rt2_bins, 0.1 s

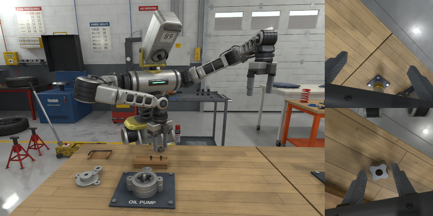R 315 -93 24, 0 0 -100, -21 98 0, 45. L 511 274 275, 0 0 -100, 0 100 0, 110. Base. Camera 986 -417 404, -86 43 -26, 45 89 -1

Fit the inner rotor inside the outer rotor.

0 128 128 128 128 128 128 254 128 128 128 128 128 128 0 128 128 128
